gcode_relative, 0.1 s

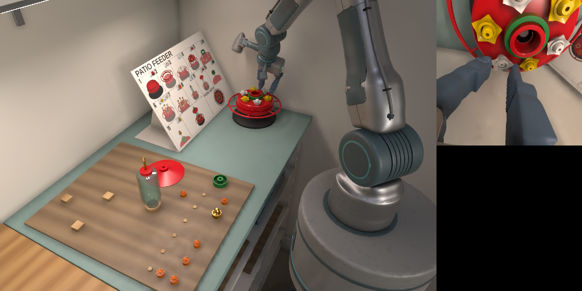R 465 -421 113, 17 -34 -92, 98 1 18, 28. Base. Camera 64 645 694, 39 -69 -61, -88 -48 -1

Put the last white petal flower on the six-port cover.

G91 G1 X0.1 Y0.0 Z-1.3 A0.0 B0.0 C0.0 S26.6
